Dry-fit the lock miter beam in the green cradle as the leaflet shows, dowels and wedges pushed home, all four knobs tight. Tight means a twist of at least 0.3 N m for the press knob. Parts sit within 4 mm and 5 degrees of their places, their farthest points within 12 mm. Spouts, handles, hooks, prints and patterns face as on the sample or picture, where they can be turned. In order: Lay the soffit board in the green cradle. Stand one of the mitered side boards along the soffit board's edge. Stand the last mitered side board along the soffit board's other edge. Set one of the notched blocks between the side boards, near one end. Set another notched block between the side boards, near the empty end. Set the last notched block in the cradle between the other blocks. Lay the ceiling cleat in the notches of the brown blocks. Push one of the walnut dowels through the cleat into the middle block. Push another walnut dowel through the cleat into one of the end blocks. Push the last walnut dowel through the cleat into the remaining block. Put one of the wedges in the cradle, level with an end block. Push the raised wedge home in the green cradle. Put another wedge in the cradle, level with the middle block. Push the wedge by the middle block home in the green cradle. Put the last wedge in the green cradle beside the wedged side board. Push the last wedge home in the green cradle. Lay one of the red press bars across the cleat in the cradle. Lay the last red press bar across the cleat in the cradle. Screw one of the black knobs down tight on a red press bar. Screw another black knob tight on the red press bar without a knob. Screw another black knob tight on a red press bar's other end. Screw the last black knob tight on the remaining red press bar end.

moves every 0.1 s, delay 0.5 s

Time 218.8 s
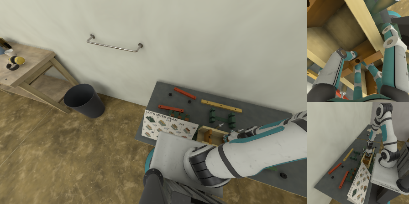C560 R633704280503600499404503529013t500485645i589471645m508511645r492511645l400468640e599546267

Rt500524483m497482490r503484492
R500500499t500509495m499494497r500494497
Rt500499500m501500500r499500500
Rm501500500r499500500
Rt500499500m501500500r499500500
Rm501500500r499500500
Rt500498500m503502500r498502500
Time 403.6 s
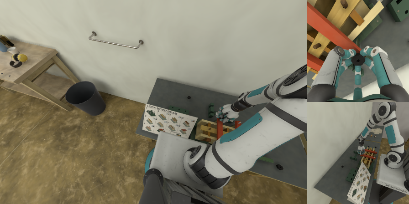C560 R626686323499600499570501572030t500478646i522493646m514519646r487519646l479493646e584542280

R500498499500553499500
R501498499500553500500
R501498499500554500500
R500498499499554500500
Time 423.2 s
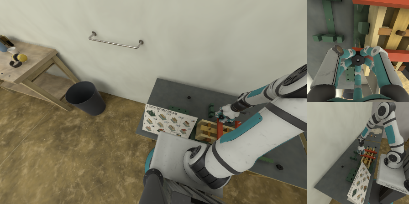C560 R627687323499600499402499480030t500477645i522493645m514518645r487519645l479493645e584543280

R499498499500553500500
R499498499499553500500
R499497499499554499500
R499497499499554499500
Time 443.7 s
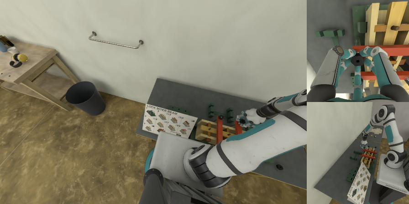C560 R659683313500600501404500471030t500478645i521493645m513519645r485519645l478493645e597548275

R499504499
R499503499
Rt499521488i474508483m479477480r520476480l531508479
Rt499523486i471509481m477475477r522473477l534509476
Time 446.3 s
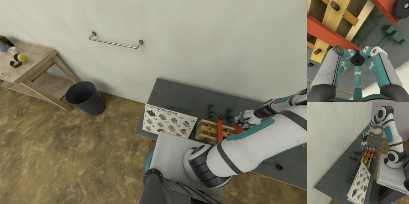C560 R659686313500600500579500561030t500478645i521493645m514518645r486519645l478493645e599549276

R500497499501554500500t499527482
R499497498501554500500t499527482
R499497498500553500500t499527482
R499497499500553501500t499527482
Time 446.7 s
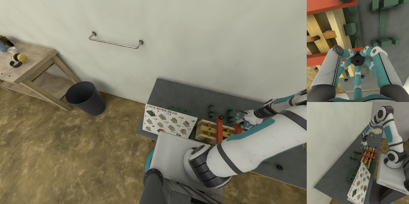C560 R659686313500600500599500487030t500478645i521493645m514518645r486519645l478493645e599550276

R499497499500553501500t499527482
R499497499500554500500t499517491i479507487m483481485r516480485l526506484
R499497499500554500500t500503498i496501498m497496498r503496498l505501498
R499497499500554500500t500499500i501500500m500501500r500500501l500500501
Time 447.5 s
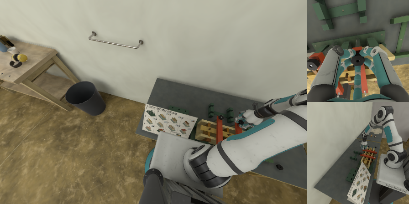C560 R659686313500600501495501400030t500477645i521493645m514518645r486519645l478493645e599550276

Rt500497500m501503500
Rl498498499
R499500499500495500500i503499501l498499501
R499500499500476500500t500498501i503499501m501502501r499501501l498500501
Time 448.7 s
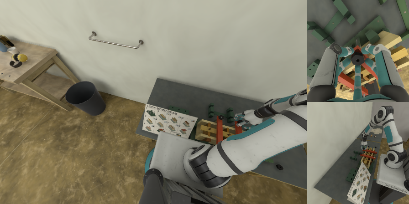C560 R659686313500600500482500402043t500470646i528490646m517524646r482524646l472491646e599550276

R500499499500447499500
R499499499500447500500
R499499499500446500500
R499499499500446499500
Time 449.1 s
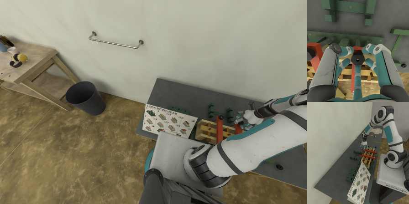C560 R659686313500600501565501424045t500469647i529491646m517525646r482524646l471491647e599549276

R499499499500447499500
R499499499500447500500
R499499499500446500500
R499499499500446500500
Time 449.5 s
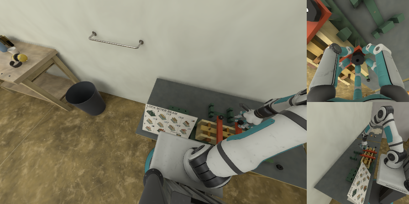C560 R659686313500600501599500483045t500469647i529490646m518524647r482524646l471491647e599549276

R499499499500446499500
R500499499500447499500
R499499499500447500500
R499499499500446500500
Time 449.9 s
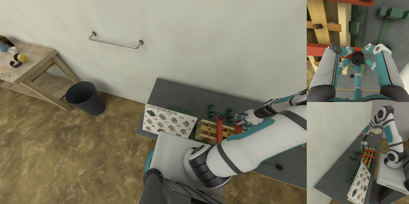C560 R659686313500600501575500566045t500469647i529490646m518524647r482524646l471491647e599549276

R499499499500446499500
R500499499500447499500
R499499499500447500500
R499499499500446500500
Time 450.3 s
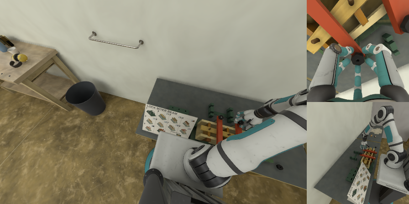C560 R659686313500600501506499600045t500469647i529490646m518524647r482524646l471491647e599549276

R499499499500446499500
R499499499500447499500t500501500i499500500m499500500l502500499
R499499499500447500500t500504500i496501500m497497500r502497500l505501499
R499499499500447500500t500508500i493502500m495494500r504494500l509503499
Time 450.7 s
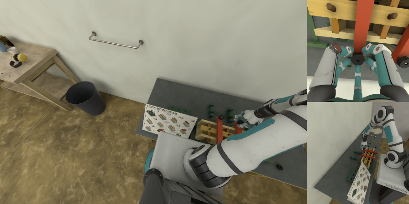C560 R659686313500600501433499575045t500469647i529490646m518524647r482524646l471491647e599549276

R500499499501462500500t500510500i490503500m494491500r506492500l510503500
R500499499501483500500t500505498i493502497m496494497r504495497l506502497
R499499499t500513492i481506489m488483488r511484489l519506488
Rt500522485i470510478m481473477r519474478l531510477
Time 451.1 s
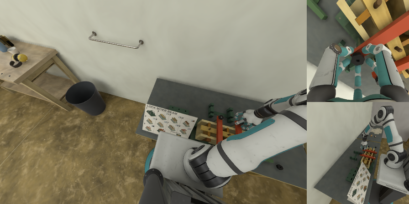C560 R659686313500600500401500515045t500470647i529491646m518525647r482524646l471491647e599550276

R499498499500501499500t500527483i466512474m478470473r521471475l535512473
R499497499500516499500t500526483m479470473r521472475l535511473
R499497499500537500500i466512474r521472474l536511472
R499497499500550501500t500526483m479469472r521471474l536510472
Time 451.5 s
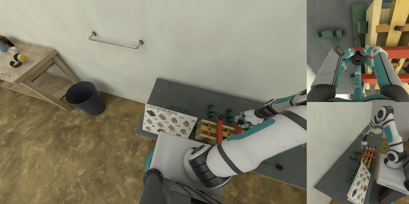C560 R659686313499600501404500471033t500476647i523492646m514520647r486520646l477492647e599550276

R499497499500553501500i466513473
R499497499500554500500
R499497499500554500500
R499497499500554500500
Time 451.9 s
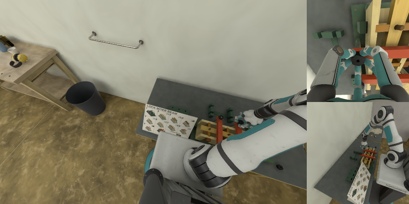C560 R659687313500600501401500487030t500477645i521492645m513519645r487518645l478494645e599549276

R499497499500554500500
R499497499500553500500
R499497499500553501500r520470474l536509472
R499497499500554501500
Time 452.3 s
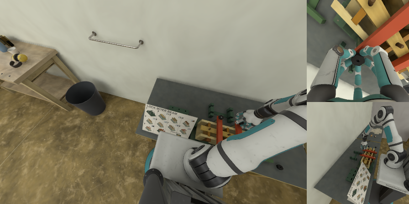C560 R659687313500600501420500561030t500477645i521492645m513519645r487518645l478494645e599550276

R499497499500554500500
R499497499500554500500
R499497499501554500500
R499497499501554500500
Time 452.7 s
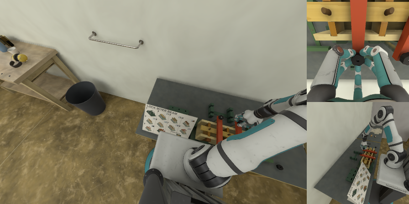C560 R659687313500600501487500599030t500478645i521492645m513519645r487518645l478494645e599550276

R499497499500554501500i466514473r519470474l537508472
R499497499500553501500
R499497499500553500500
R499497499500554500500
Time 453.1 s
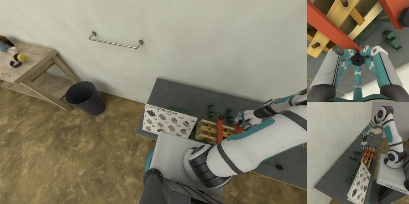C560 R659687313500600500561500579030t500477645i521492645m513519645r487518644l478494645e599550276

R499497499500554500500
R499497499501554500500
R499497499501554500500
R499497499500554500500
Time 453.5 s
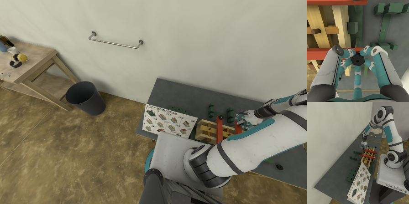C560 R659687313500600500600500502030t500477645i521493645m513519645r487518644l479493645e599550276

R499497499500553500500
R499497499500553500500
R499496499501554500500t500514492i481508489m489482488r511484489l521505488
R499496499501554500500t500501500i499500500m500499500r500499500l501500500
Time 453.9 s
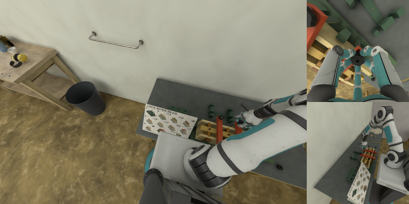C560 R659687313500600501572501430030t500477645i521493645m513519645r487518644l479493645e599550276

R500497499500554500500t500499500i501500500m500501500r500501500l499500500
R499497499500554501500m500501500
R499498500500545501500t500500499r500500499
R499498499500525500500t500500499i500500499m500500499l500500499
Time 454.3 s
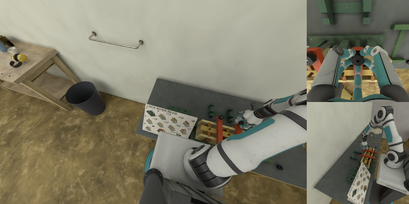C560 R659687313500600501501501400030t500477645i522493645m513519645r486518645l478493645e599550276

Rt500497499i502500499m501502499r498501499l498499499
Ri503500499l498498499
R499499499500500500500t500498500r498501500
Ri502500501m501502501r499502501l498499501
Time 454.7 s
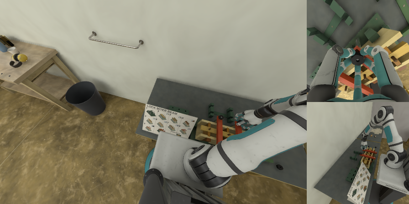C560 R659686313499600501438500422034t500475646i524491646m514521646r486520645l476493646e599550276

R499500499500492500500t500498501i502499501m502502501r499503501l498499501
R499499499500471500500t500498501i502499501m502502501r499503501l498499501
R499499499500454500500t500498501i502499501m502501501r499502501l498500501
R500499499500448499500r499502501l498500501
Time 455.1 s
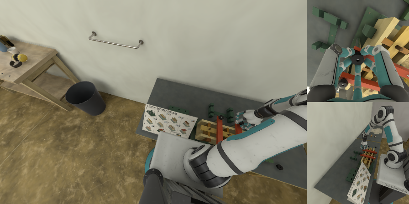C560 R659686313500600501428500431038t500472645i525492645m515522645r484521644l474492645e599549276

R500499499500447499500t500499501
R499499499500446500500
R499499499500446500500
R499499499501447500500
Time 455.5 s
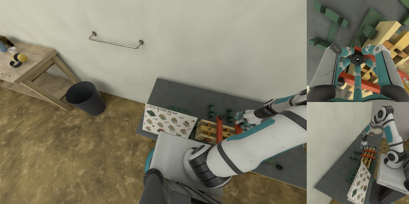C560 R659686313499600501449500414043t500471646i527491646m517524646r483523645l472491646e599550276

R499499499501447500500
R499499499500446499500
R499499499500446499500
R499499499500447500500
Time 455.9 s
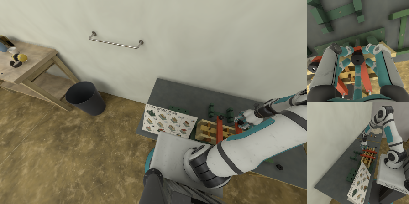C560 R659686313500600500525500403045t500469647i529490646m518525647r482525646l471491647e599550276

R499499499500447500500
R500499499500446499500
R500499499500446499500
R499499499500447500500
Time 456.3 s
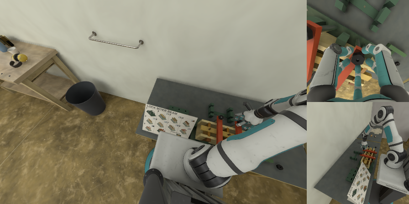C560 R659686313500600501591500458045t500469647i529490646m518525647r482525646l471491647e599549276

R499499499500447500500
R499499499500446500500
R499499499500446499500
R499499499500446499500
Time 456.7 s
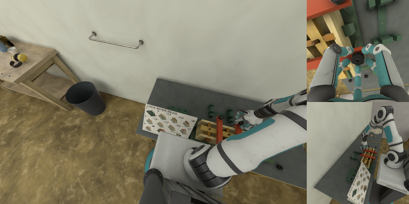C560 R659686313500600501594499535045t500469647i529490646m518525647r482525646l471491647e599549276

R499499499500447499500
R499499499500447500500
R499499499500446500500
R499499499500446500500
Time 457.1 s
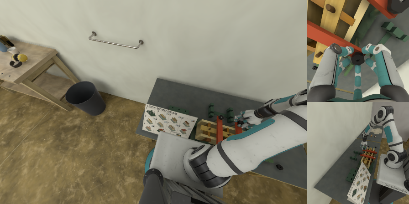C560 R659686313500600501550500587045t500469647i529490646m518525647r482525646l471491647e599549276

R499499499500447499500
R500499499500447499500
R500499499500446499500
R499499499500446500500t500502500i499501500m499498500r500499500l502500500
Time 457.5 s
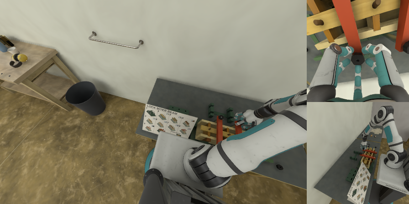C560 R659686313500600501473499596045t500469647i529490646m518525647r482525646l471491647e599550276

R499499499500447500500t500506500i496502500m497496500r502496500l505501500
R499499499500449500500t500509500i493503500m495493500r504494500l508502500
R499499499501466499500t500506500i490503500m497496500r506492500l510503500
Rt500506500i496501500m497496500r503497500l505502500
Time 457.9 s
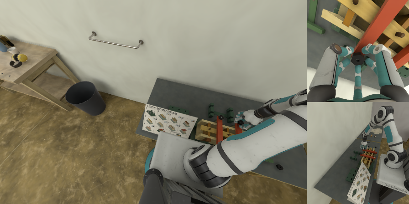C560 R659686313500600501408500540045t500469647i529490646m518525647r482525646l471491647e599550276

R499499499500498500500t500502499i499500500m499498499r501500500l502501499
Rt500513494i485505492m490485491r509488492l516506491
Rt500523486i471509480m481474479r518475480l531510479
R499499499500502500500t500531479i461512469m475466468r523467470l540513468
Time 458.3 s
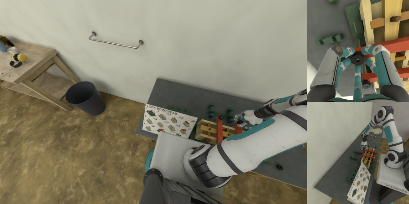C560 R659686313500600500403500477035t500475647i525492646m515521647r484521646l476492647e599550276

R499498499500520500500r523468470
R499498499500540500500i463513470
R499498499500551500500
R498498499500553500500
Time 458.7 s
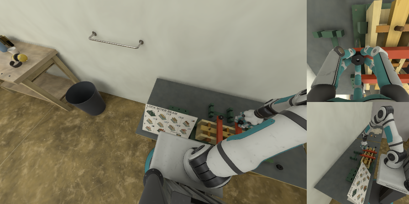C560 R659686313500600501404500472031t500478647i522493646m514519646r486519646l478493647e599550276

R498498499500554500500
R499498500500554501500
R499498500500554501500
R499498500500553500500i464514470m477466469r521467470l538513469
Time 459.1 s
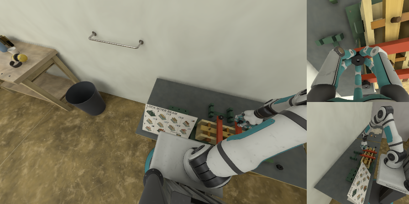C560 R659687313500600501400500510029t500479646i521493646m513519646r487519645l479493646e599550276

R499498500500553500500
R499498500501554500500
R499498500501554500500
R499498500500554500500
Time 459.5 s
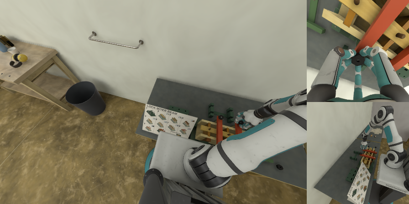C560 R659687313500600501437499578029t500479646i521493646m513519646r487519645l479493646e599550276

R500498500500553501500
R500498500501553501500
R500498500501554500500
R500498500500554500500
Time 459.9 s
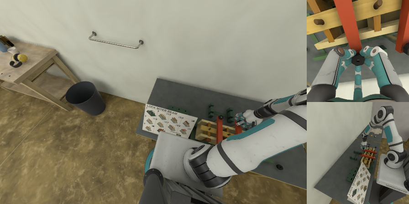C560 R659687313500600501511499599029t500479646i521493646m513519646r487519645l479493646e599550276

R500498500500554500500
R500498499500554500500
R500497499501553500500i464515470r520467471l537514469
R500497499501553500500
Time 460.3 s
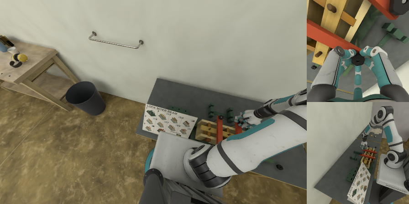C560 R659687313500600501578500563029t500479646i521493646m513519646r487519645l479492646e599550276

R500497499500554500500
R500497499500554500500
R500497499501553500500
R500497499501553500500
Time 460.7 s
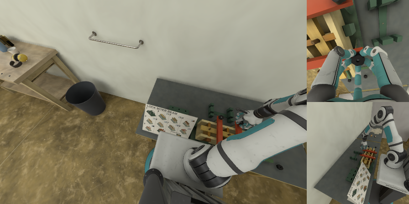C560 R659687313500600500599500488029t500479646i521493646m513519646r487519645l479492646e599550276

R500497498500554500500t500526483i467513474m479468473r519469474l535513473
R500497498500554500500t500513494i483507491m489484491r509484491l518507491
R499497498500553500500t500500499i499500500m500500501r501500500l501500500
R499497498500553500500t500499500i501500500m500501500r500501500l499500500
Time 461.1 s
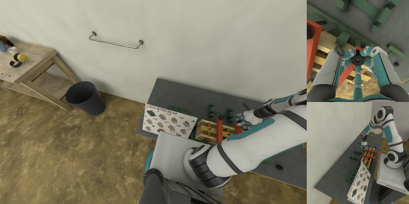C560 R659687313500600500562500421029t500479646i521493646m513519646r487519645l479493646e599550276

R499498499500554501500
R499499499500542501500t500501499i500501499m500501499r500500499
R499499499500521500500t500499499i501501499m500501499r499501499l500500499
Rt500495499i505499499m503504499r496504499l496498499
